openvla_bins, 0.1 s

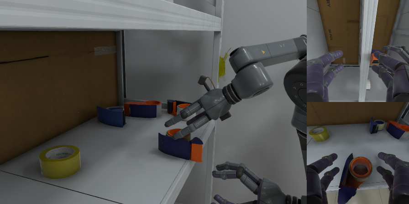R 90 68 853, -73 48 50, 44 -24 87, 112, tips 22 -65 176, 22 66 176, -22 65 176, -22 -66 176. L 196 256 778, -88 -12 46, 0 -97 -26, 85, tips 22 53 176, 22 -52 176, -22 -52 176, -22 52 176. Camera 1359, 0 -97 -26

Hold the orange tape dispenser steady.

128 126 127 128 128 128 190 128 128 128 128 128 128 128 128 128 128 128 128 128 128 128 128 128 128 144 128 128 128 128 128 128 128 128 128 128 128 128
